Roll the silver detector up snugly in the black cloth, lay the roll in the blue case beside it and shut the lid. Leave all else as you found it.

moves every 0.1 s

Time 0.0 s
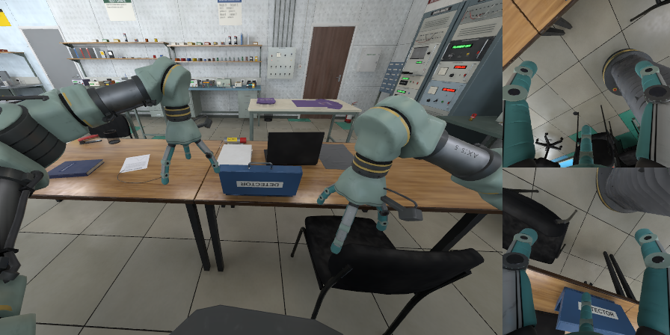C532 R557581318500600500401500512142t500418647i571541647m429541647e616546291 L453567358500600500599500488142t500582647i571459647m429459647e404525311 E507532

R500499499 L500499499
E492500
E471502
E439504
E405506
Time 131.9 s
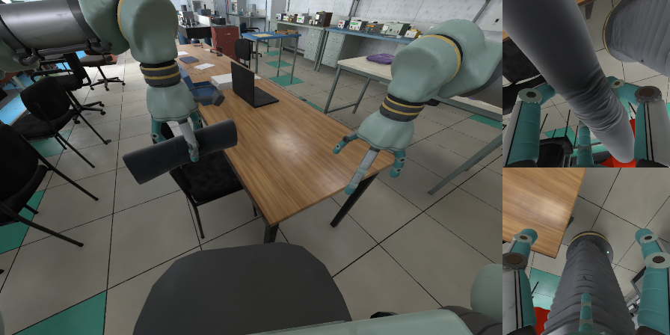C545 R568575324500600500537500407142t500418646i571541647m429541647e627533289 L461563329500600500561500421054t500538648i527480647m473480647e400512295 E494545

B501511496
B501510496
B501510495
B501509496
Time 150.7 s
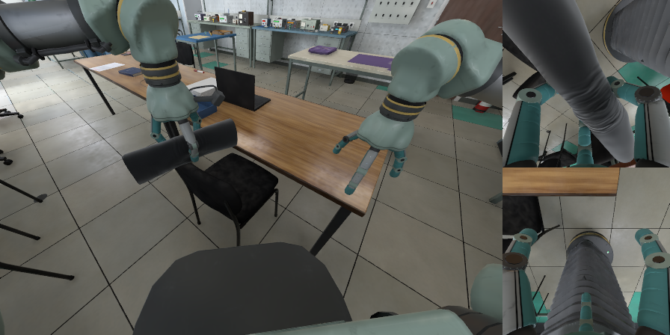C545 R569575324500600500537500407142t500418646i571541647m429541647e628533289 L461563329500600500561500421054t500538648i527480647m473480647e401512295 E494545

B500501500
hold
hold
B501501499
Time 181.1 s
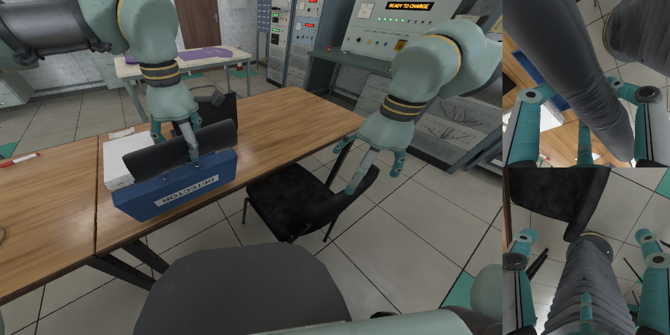C545 R569575323500600500537500407142t500418646i571541647m429541647e627533289 L461563329500600500561500421054t500539648i527480647m473480647e400512295 E494545

B503503500
B502502500
hold
B501501500
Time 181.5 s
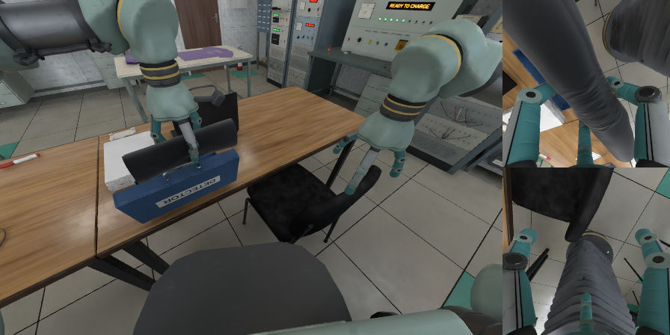C545 R569575323500600500537500407142t500418646i571541647m429541647e628533289 L461563329500600500561500421054t500538648i527480647m473480647e400512295 E494545

B501502500
B503503500
B504505500
B505506500
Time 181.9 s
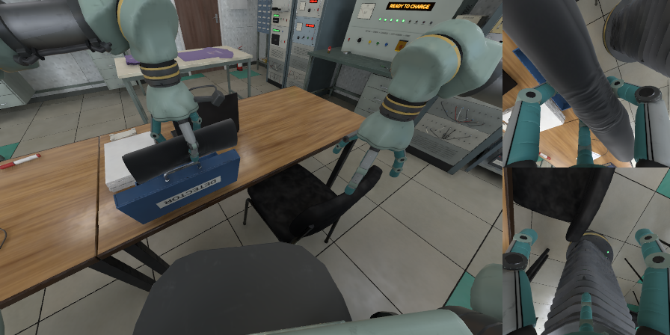C545 R568575324500600500537500407142t500418646i571541647m429541647e627533290 L461562329500600500561500421054t500539648i527480647m473480647e400512295 E494545

B505507500
B506507500
B506508500
B507508500
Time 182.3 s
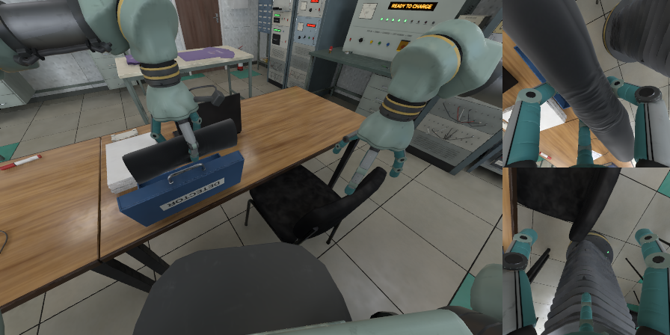C545 R569575324500600500537500407142t500418646i571541647m429541647e627533289 L461563329500600500561500421054t500539648i527480647m473480647e400512295 E494545

B507508500
B507508500
B507508500
B506507500
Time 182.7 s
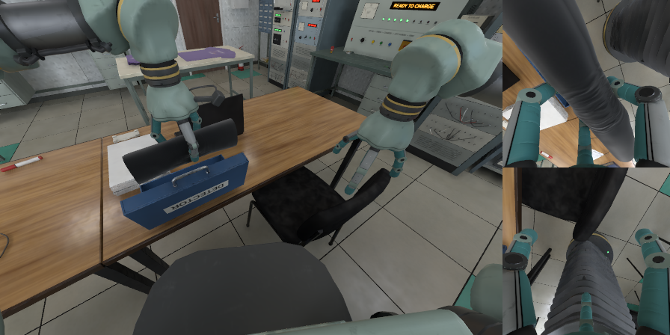C545 R569575324500600500537500407142t500418646i571541647m429541647e627533289 L461563329500600500561500421054t500539648i527480647m473480647e400512295 E494545

B505507500
B504506500
B504505500
B503503500
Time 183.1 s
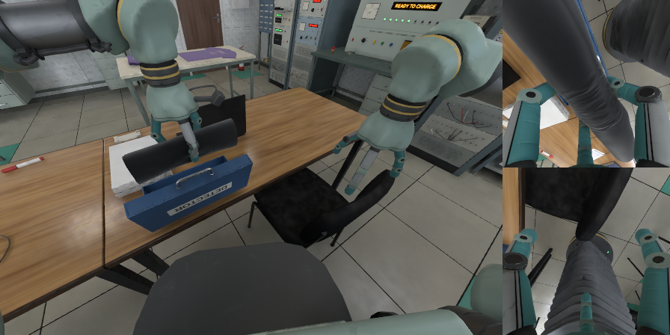C545 R569575323500600500537500407142t500418646i571541647m429541647e628533289 L461563329500600500561500421054t500538648i527480647m473480647e401512295 E494545

hold
B501501500
hold
B502502500
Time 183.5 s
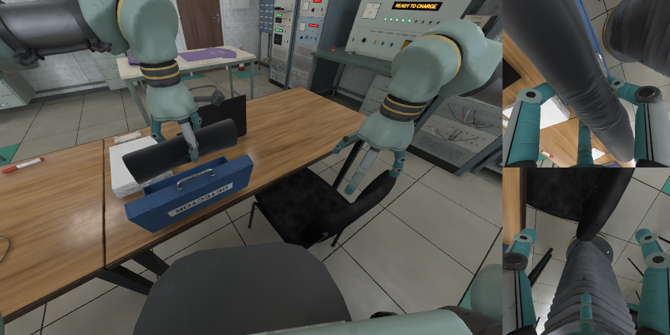C545 R568575323500600500537500407142t500418646i571541647m429541647e627533289 L461563329500600500561500421054t500539648i527480647m473480647e400512295 E494545

B503503500
B504505500
B505506500
B505507500
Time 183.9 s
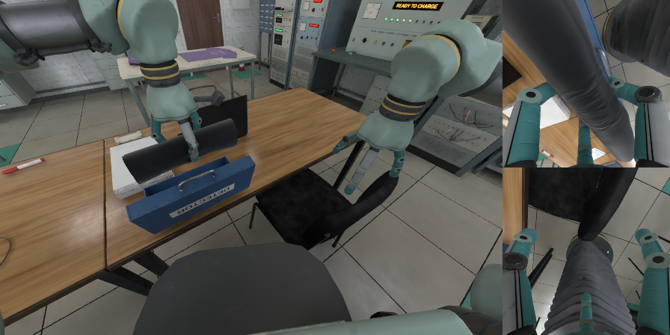C545 R568575324500600500537500407142t500418646i571541647m429541647e627533290 L461563330500600500561500421054t500539648i527480647m473480647e400512295 E494545

B506507500
B506508500
B507508500
B507508500
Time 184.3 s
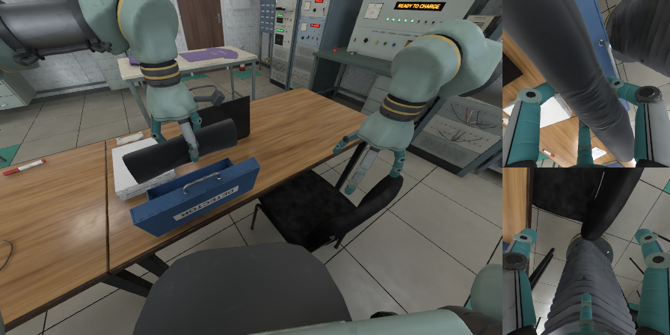C545 R568575324500600500537500407142t500418646i571541647m429541647e627533289 L461563329500600500561500421054t500539648i527480647m473480647e400512295 E494545

B507508500
B507508500
B506508500
B506507500
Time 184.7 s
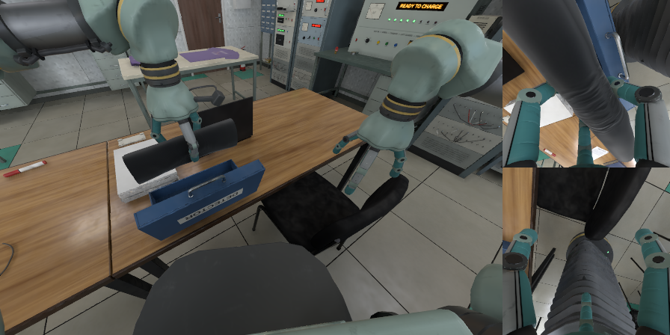C545 R569575324500600500537500407142t500418646i571541647m429541647e627533290 L461563329500600500561500421054t500538648i527480647m473480647e400512295 E494545

B505506500
B504504500
B503503500
B502502500
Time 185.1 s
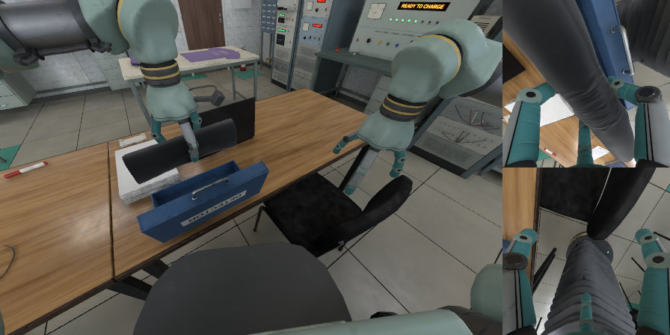C545 R569575323500600500537500407142t500418646i571541647m429541647e628533289 L461563329500600500561500421054t500538648i527480647m473480647e401512295 E494545

hold
B501502500
B503504500
B504505500
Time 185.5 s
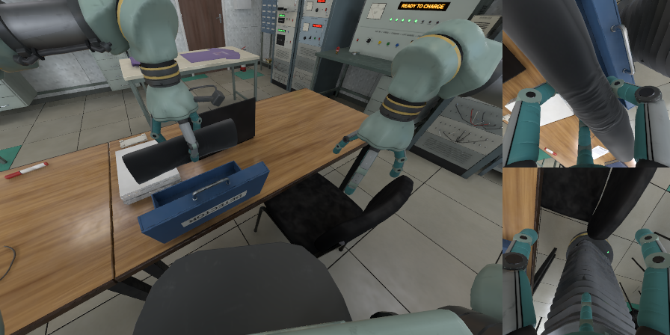C545 R568575324500600500537500407142t500418646i571541647m429541647e627533290 L461562329500600500561500421054t500539648i527480647m473480647e400512295 E494545

B504505500
hold
hold
hold
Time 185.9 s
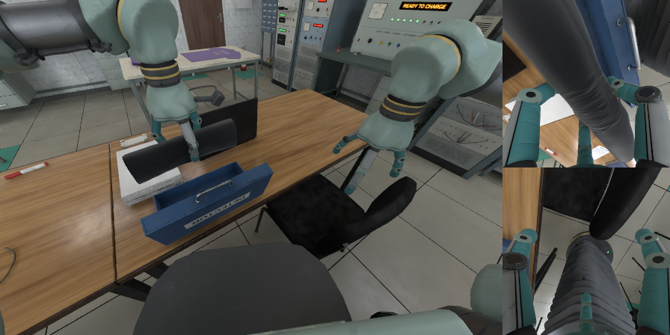C545 R569575323500600500537500407142t500418646i571541647m429541647e628533289 L461563329500600500561500421054t500538648i527480647m473480647e401512294 E494545

hold
hold
hold
hold
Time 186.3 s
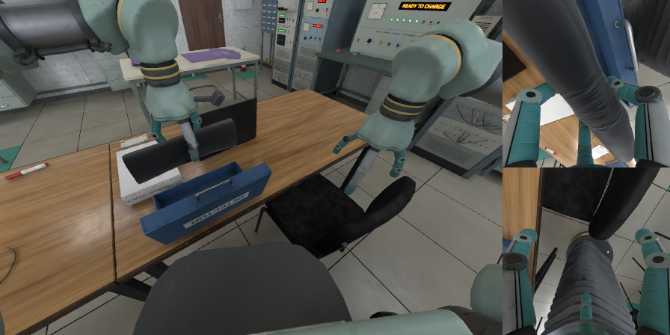C545 R568575324500600500537500407142t500418646i571541647m429541647e627533290 L461563329500600500561500421054t500539648i527480647m473480647e400512295 E494545

hold
hold
hold
L498507505
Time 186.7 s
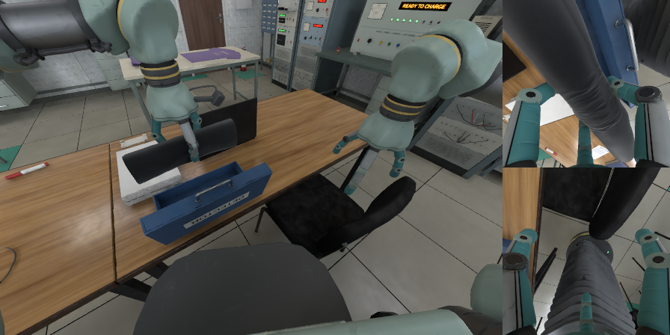C545 R569575324500600500537500407142t500418646i571541647m429541647e627533289 L461563329500600500561500421054t500539648i527480647m473480647e400512295 E494545

L496519512500501500500
L493534521500502500500
L492543526500503500500
L492550526500503500500
